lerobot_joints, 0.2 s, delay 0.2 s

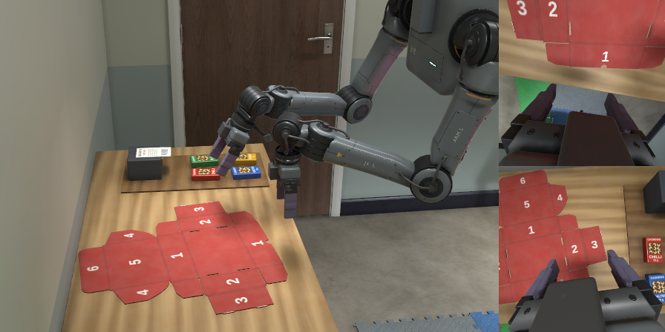R joints 19 7 -22 91 -9 -79 25, 608 -137 181, 50 -2 -87, 10 -99 8, 94. L joints 10 -4 -20 100 0 -110 20, 455 90 158, 0 0 -100, 0 -100 0, 94. Torso joints 576. Base. Camera 753 1520 948, -13 -90 -42, -99 14 1
{"right_j1.pos": 19.4, "right_j2.pos": 7.0, "right_j3.pos": -21.8, "right_j4.pos": 91.4, "right_j5.pos": -9.2, "right_j6.pos": -79.4, "right_j7.pos": 24.7, "right_grip.pos": 100, "left_j1.pos": 10.0, "left_j2.pos": -3.6, "left_j3.pos": -20.4, "left_j4.pos": 99.6, "left_j5.pos": 0.4, "left_j6.pos": -110.2, "left_j7.pos": 20.4, "left_grip.pos": 100, "t1.pos": 575.8, "forward.pos": 0.0, "left.pos": 0.0, "turn_left.pos": 0.0}

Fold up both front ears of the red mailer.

{"right_j1.pos": 15.0, "right_j2.pos": 0.9, "right_j3.pos": -12.2, "right_j4.pos": 86.1, "right_j5.pos": -2.9, "right_j6.pos": -82.5, "right_j7.pos": 7.6, "right_grip.pos": 100, "left_j1.pos": 10.0, "left_j2.pos": -3.6, "left_j3.pos": -20.4, "left_j4.pos": 99.6, "left_j5.pos": 0.4, "left_j6.pos": -110.2, "left_j7.pos": 20.4, "left_grip.pos": 100, "t1.pos": 576.1, "forward.pos": -0.1, "left.pos": 0.3, "turn_left.pos": 0.0}
